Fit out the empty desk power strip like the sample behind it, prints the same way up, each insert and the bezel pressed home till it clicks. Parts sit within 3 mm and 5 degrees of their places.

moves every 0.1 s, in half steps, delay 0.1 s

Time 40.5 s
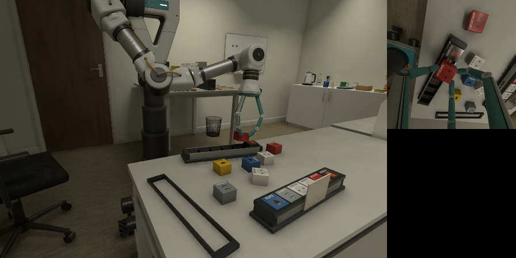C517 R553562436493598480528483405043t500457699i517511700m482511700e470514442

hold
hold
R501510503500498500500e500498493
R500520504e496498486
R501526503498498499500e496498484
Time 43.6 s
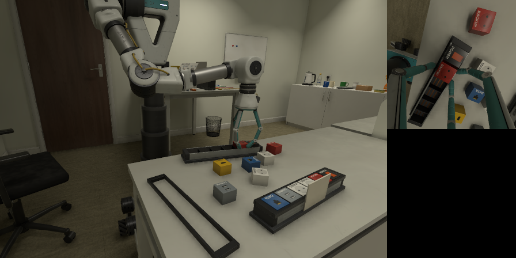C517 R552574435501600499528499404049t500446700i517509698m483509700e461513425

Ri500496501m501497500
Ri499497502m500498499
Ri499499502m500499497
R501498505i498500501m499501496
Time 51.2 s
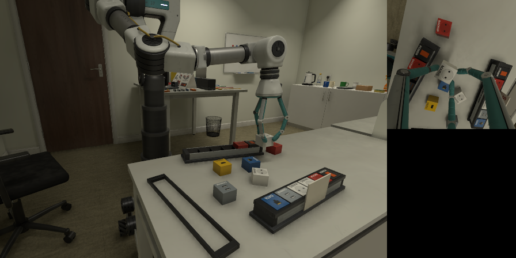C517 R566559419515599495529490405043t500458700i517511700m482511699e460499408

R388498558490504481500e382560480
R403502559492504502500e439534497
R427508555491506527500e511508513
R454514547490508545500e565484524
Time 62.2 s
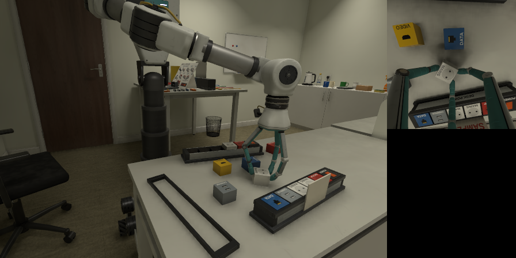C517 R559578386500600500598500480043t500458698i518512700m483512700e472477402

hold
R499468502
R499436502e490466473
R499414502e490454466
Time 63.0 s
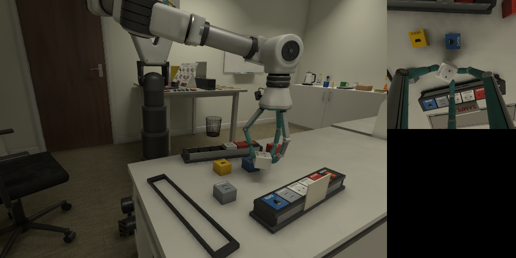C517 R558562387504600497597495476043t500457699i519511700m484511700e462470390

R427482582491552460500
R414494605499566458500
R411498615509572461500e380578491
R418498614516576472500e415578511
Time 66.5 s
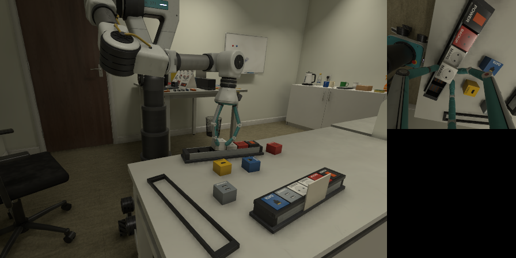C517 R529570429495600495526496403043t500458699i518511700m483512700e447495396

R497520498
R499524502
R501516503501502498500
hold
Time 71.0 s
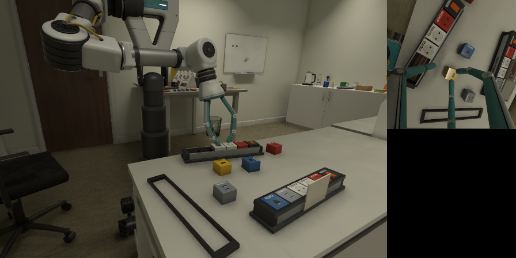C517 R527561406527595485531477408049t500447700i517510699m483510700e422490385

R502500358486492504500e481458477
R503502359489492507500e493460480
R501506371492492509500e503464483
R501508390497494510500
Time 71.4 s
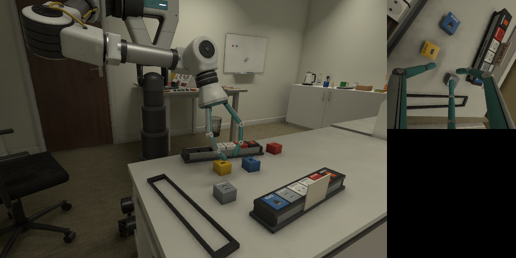C517 R527562376527594478537469413049t500447700i517510699m483510700e418482381

R502506420499496509500
R503506451502496508500
R502504476501498505500
hold
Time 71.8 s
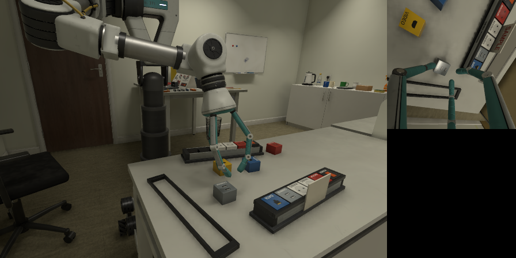C517 R527563363523595479541471414049t500447700i517510699m483510700e420479380

hold
hold
hold
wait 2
R503510499511500513500
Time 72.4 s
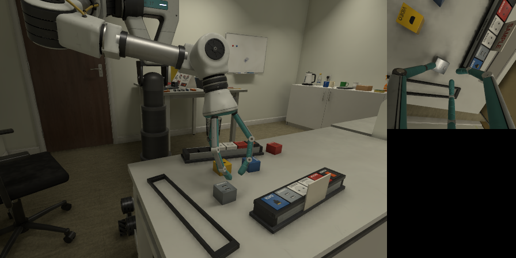C517 R527564361522595479542472414049t500447700i517510699m483510700e421479380

R505524496523500525500
R508532493530502531500
R507538495529502530500
R504538500522500522500
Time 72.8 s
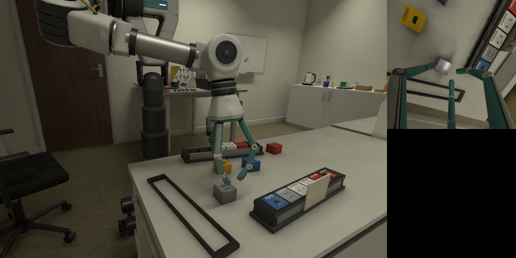C517 R527569361508599492544490411049t500447700i517510699m483510700e434477381

R501538503513500514500
R499534502
R499528502
R498516503
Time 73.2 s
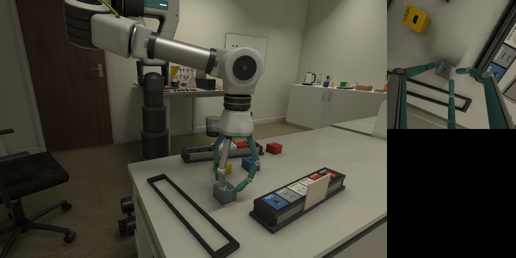C517 R527576361500600501544501410049t500447700i517510699m483510700e441480384

R499508506
hold
hold
hold
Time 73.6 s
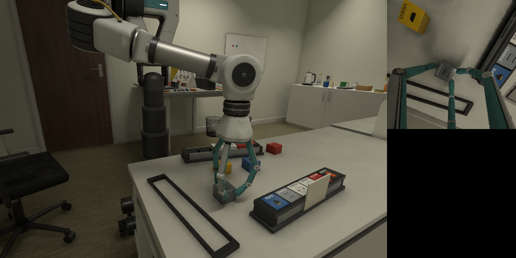C517 R526578362500600500544500410049t500447700i517510699m483510700e441480384

Rt500511500
hold
hold
Rt500505500i500499501
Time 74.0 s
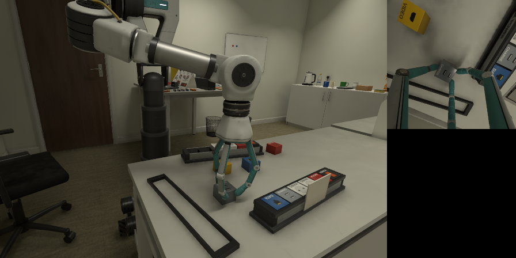C517 R526578362500600500544500410044t500455700i517511699m483511700e441480384

Rt500506499m500498499
Rt500508499i499497501m499497499
Rt500509499m499495499
Rt500509499i499495500m500494499
Rt500509499i499494499m500493499
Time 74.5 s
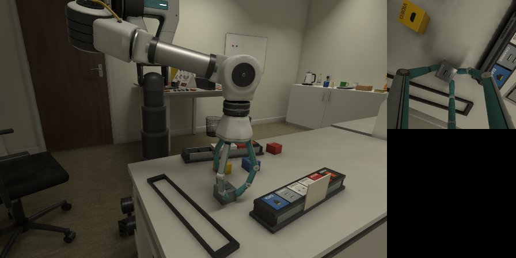C517 R526578362500600500544500410043t500457700i517511700m482511699e441480384

hold
hold
R499468502e494480490
R501438503e489466482
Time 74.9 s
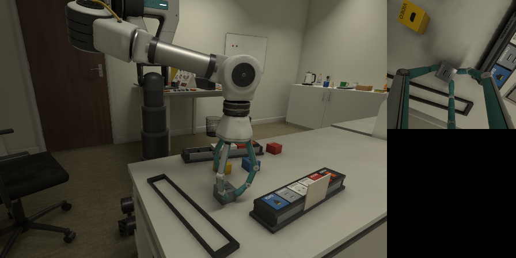C517 R526578362500600500544500410043t500457700i517511700m482510699e440480384

R501414503e485456478
R499414509498500499500
R491426532489502487500
R479446569479504476500
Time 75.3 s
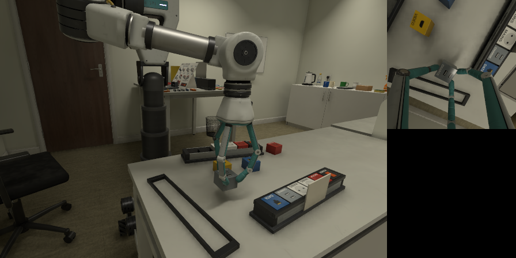C517 R526564362501600499544499410043t500457700i517511700m482510699e435473380

R464468613475508467500
R460484648479510465500e391544504
R461494667487510467500e414556517
R467498668494510474500e445558523
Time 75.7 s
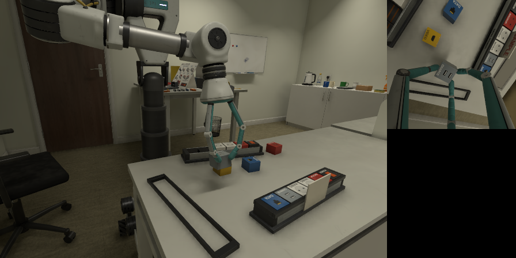C517 R521558381520597484537478410043t500457700i517511700m482510699e416479379

R476500664503512490500e494554527
R486504656508512507500e547546527
R498508642506512526500e598534527
R507514624503512539500e631526534
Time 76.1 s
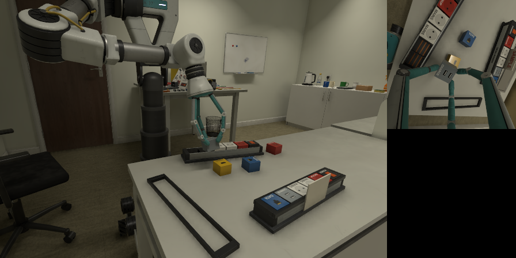C517 R517559410523596483530477407043t500457700i517511700m482510699e421489384

R516514592496512546500e644514539
R519514562495508545500e636492537
R513508533494504531500e591484523
R506502513e542486508
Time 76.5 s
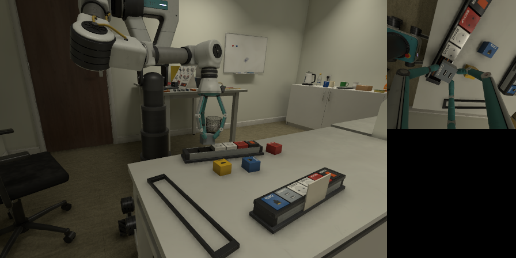C517 R518562425496598481529483406043t500457700i517511700m482510699e445489391

R498500503500502504500
hold
hold
hold
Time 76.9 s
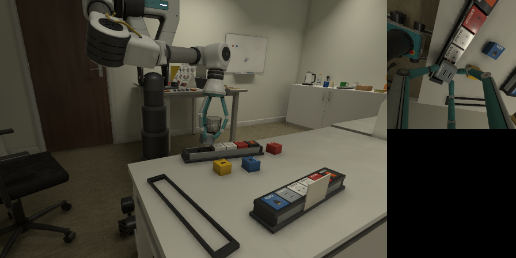C517 R518562426492598480529483406043t500457700i517511700m482510699e446488391

hold
R499510502498500499500
R497520501498498496500
R495528501
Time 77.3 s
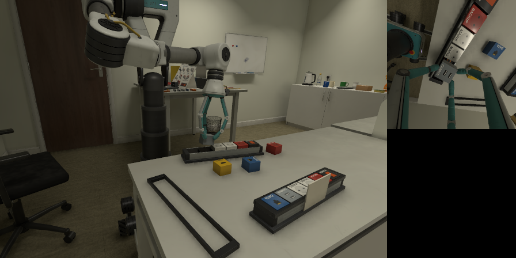C517 R517564426493598480529482406043t500457700i517511700m482510699e446489391

R498526503
R499520506500500500500
R499512509502502501500
R505506503510502503500
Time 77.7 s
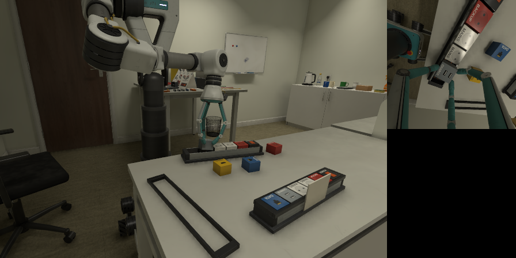C517 R517568426494598480529482406043t500457700i517511700m482510699e445491392

R509506496520502505500
R506508490527500497500
R498508487528500488500
R492510491521500484500
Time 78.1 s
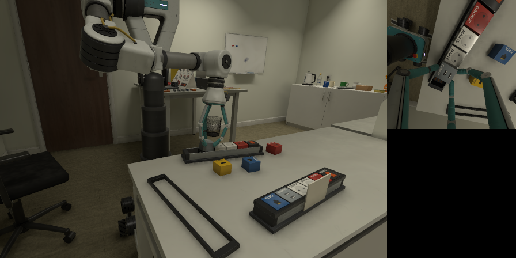C517 R518570426493599491528494404043t500457700i517511700m482511699e443491391

R491514492513500485500
R495518497e466504494
R498520499
R499514502
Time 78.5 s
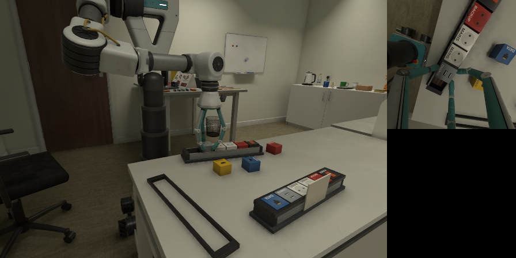C517 R517573425501600500528499404043t500457700i517511700m482510699e432493389

hold
hold
hold
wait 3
R499500502
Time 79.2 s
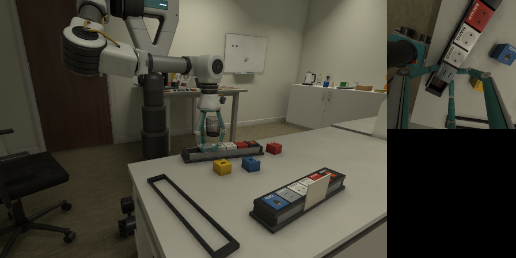C517 R517574425501600500528499404043t500457700i517511700m482510699e432493389

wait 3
Rt500483500i501499499m502499501
Rt500473499i501498498
Rt500471498m503499500
Rt500495499i501498498
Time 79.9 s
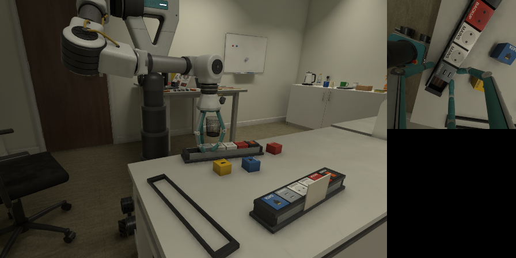C517 R516574424501600499528499404059t500432699i518510699m484510700e432493389

Rt500511500i500498499m501499499
Rt500515501i499498500m500499499
Rt500509501i498498502m498500499
Ri497498503
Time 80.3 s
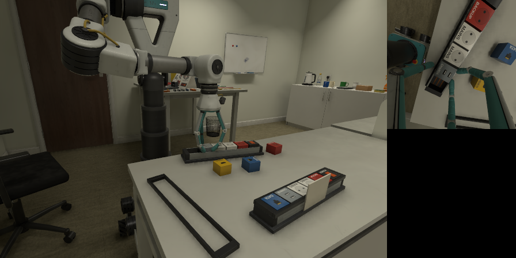C517 R517574424501600499528499404051t500444699i518510699m483510699e432493389

R501498503i497498503m497499500
Rt500501500i497498502
Ri498498500m499498501
Ri499499498m501499502
Ri501499495m503499501
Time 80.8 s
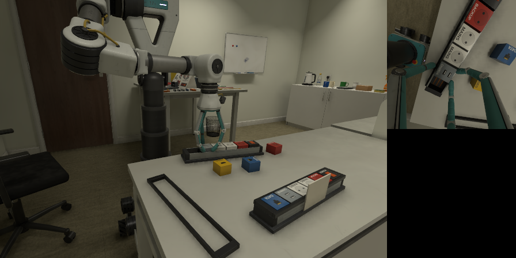C517 R517574424502600499528499404050t500446699i516510702m481510700e432493389

R499498502i504501496m505499501
R502478501501502503500i504500495m505499499
R503460502i504500498
R499456513501502503500i500500501m502499497
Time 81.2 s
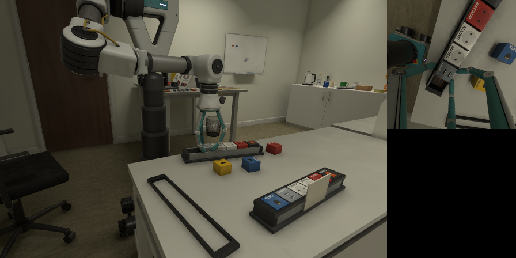C517 R516572424500600500528500404050t500446699i519510696m485510700e433492389

R492470526i498500503m498500498
R490486533i497500503m497501500
R491498532m497501501
R494510522m498501501
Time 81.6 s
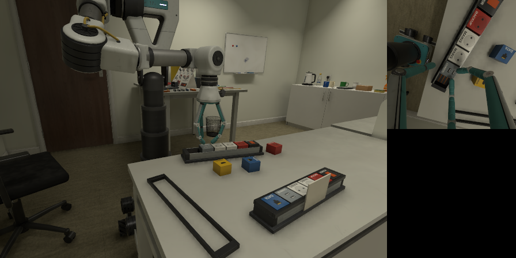C517 R515567428500600500527500404049t500446699i518510699m484510699e433492389

R497518512
R500526504
R501530503e496508502
R501534503e495508504
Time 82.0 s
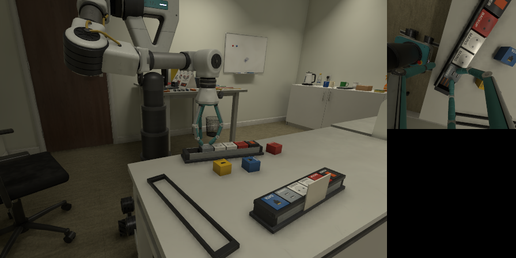C517 R515571430500600500527500404050t500446699i518510699m483510699e433494390

R499540502i500500501m500500501e494512506
R498542503i501502503m501502503e493514508
Ri502504505m504503505
Ri500504505m510504504
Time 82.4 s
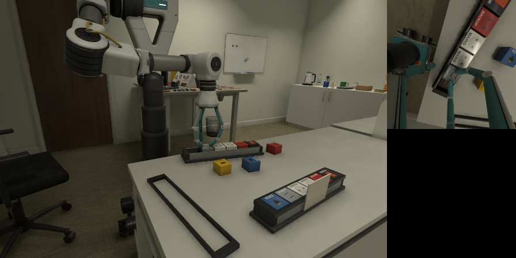C517 R515572430501600498527498404049t500446699i516507697m481507697e434494390

Ri499505505m515504504
Ri499507505m518506503
R495536504
R498512503
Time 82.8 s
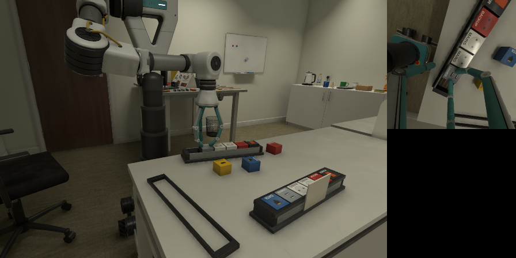C517 R515571430501600498527498404048t500446699i517508699m482508699e434494390

R498482503
R500460500
R501442498501498498500i502498496m485496498
R514446496495482485500i503496496m484496499
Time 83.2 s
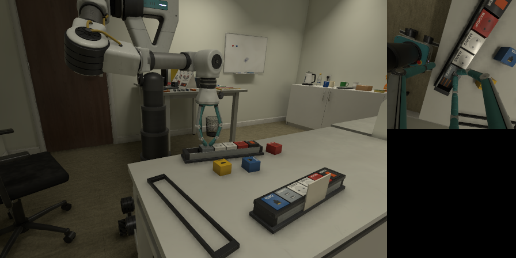C517 R515567430500600500527500404046t500446699i515514703m498513701e434492389

R530466488487460474500i502497498e483470478
R559484474478428466500m497501500e491462476
R582494462469404466500e505452475
R599498456462390473500
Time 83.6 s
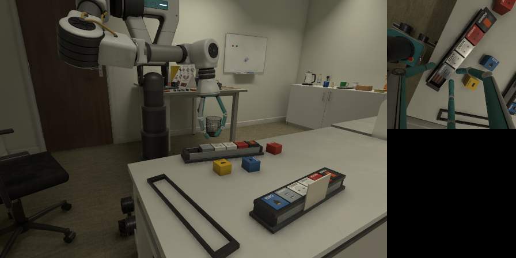C517 R523562426516598493553485417050t500446699i517510700m483510700e433486385

R605500454459388483500
R608502454459388495500e564428489
R608504454462390506500
R600504454465400512500
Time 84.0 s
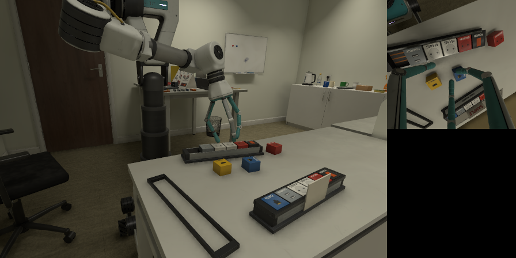C517 R543562417532594487591466476050t500446699i517510700m483510700e444473383

R587506462472414516500
R562508473482436515500
R541506485490458513500
R520504493
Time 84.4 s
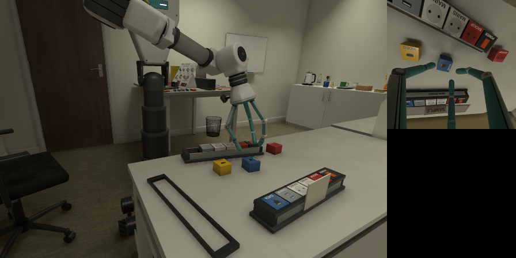C517 R557563410529595488593475528050t500446699i517510700m483510700e457464386

R508500498498492503500
hold
hold
hold
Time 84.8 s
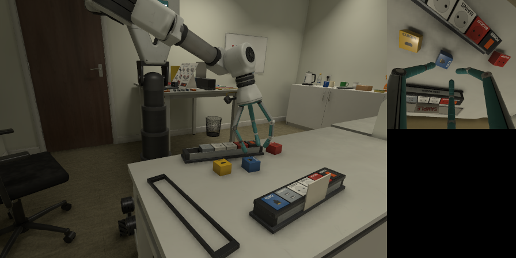C517 R559564409528595489591477534050t500446699i517510700m483510700e458463386

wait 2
R502512501505500515500
R505526499510498531500
R510536499514496540500
R511540502515496539500
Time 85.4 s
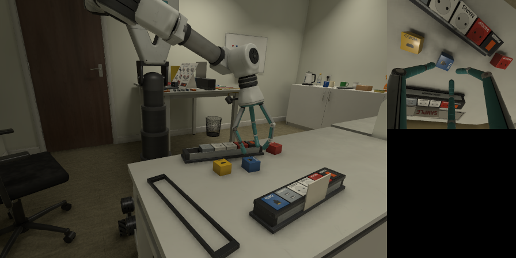C517 R558567409517598493593486534050t500446699i517510700m483510700e466463391

R507540504512498528500e557518549
R502538504507500516500
R499534502502500508500
R499528502
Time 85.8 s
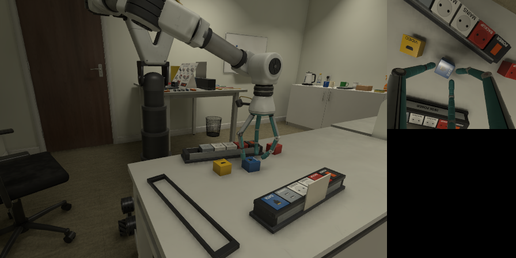C517 R559575410501600500594499534050t500446699i517510700m483510700e474467398

R498518499
R496508500
R496502500
hold
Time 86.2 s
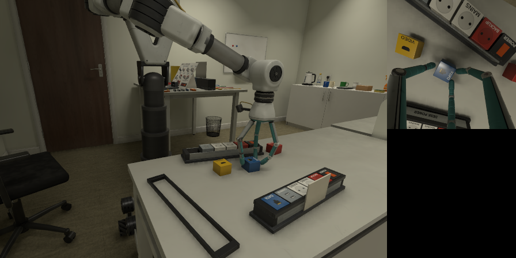C517 R558578409500600500594500534050t500446699i517510700m483510700e474468399

R499500502
hold
hold
Rt500512500
hold
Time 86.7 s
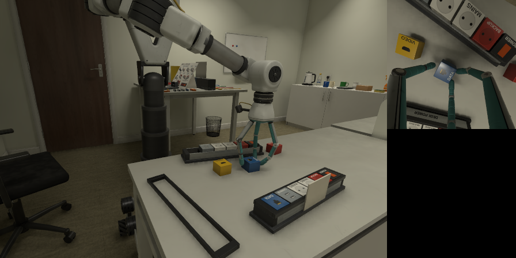C517 R558578409500600500594500534050t500446699i517510700m483510700e474469399

hold
Rt500505500
Rt500507500m500498500
Rt500508500i501498500m500497500
Rt500509499i501496499m500496500
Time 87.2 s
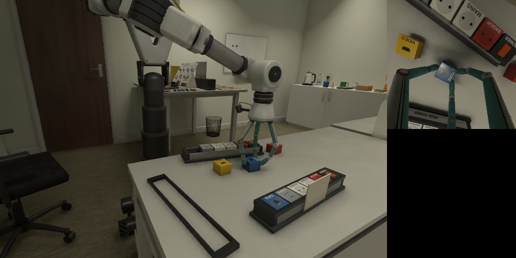C517 R558578409500600500594500534043t500457700i517512700m482512700e474469399

Rt500509498i501495499m501494499
Ri501493499m501493499
hold
hold
R499466502
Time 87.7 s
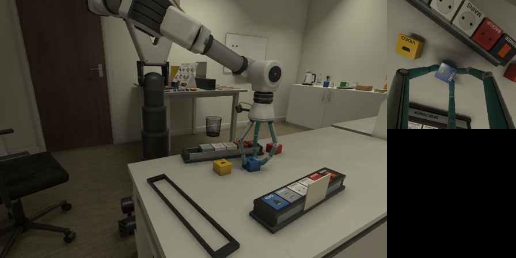C517 R558578409500600500594500534043t500457699i518510699m483511700e474469399

R499436502
R502414501e492448477
R495416504499498497500e487446474
R474430513492482486500
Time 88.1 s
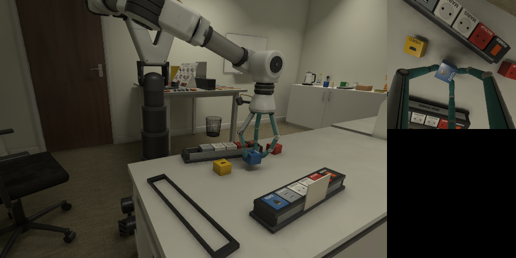C517 R558568409500600500594500534043t500457699i518510699m483511700e472461395

R442448524485464475500
R400472541475436467500
R367488555470414469500
R352498564466400478500
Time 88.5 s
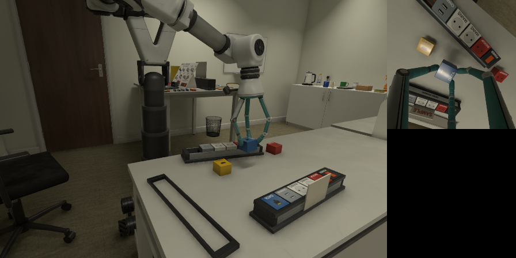C517 R547559413517598490581492559043t500457699i518510699m483511700e454453382

R351502566467396490500e412474461
R358506561467396504500e434476474
R365510554471398518500e439500481
R383512543473406526500e442524485
